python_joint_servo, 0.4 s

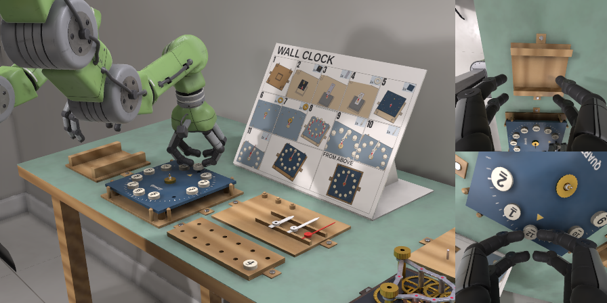R joints -28 17 16 62 150 101 51, 540 58 42, 15 11 -98, -59 80 0, 17, tips 18 -17 132, 18 16 132, -18 9 130, -18 -10 130. L joints 17 4 2 108 116 152 -81, 426 306 93, 0 0 -100, 100 0 0, 80, tips 18 48 147, 18 -48 147, -18 -48 146, -18 48 146. Torso joints 823. Base. Camera -297 -1075 588, 59 73 -35, 76 -64 -6
right.servo_j([-0.497, 0.295, 0.278, 1.081, 2.618, 1.764, 0.885])
right.gripper.move(0.017)
right.move_thumb(0.018, -0.017, 0.132)
right.move_index(0.018, 0.016, 0.132)
right.move_middle(-0.018, 0.009, 0.130)
right.move_ring(-0.018, -0.010, 0.130)
left.servo_j([0.301, 0.073, 0.043, 1.883, 2.027, 2.657, -1.410])
left.gripper.move(0.080)
left.move_thumb(0.018, 0.048, 0.147)
left.move_index(0.018, -0.048, 0.147)
left.move_middle(-0.018, -0.048, 0.146)
left.move_ring(-0.018, 0.048, 0.146)
torso.move(0.823)
base.move(0.000, 0.000, 0.000)

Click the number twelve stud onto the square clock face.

right.servo_j([-0.499, 0.304, 0.262, 1.068, 2.625, 1.737, 0.927])
right.gripper.move(0.002)
right.move_thumb(0.018, -0.013, 0.130)
right.move_index(0.017, 0.011, 0.130)
right.move_middle(-0.018, 0.011, 0.130)
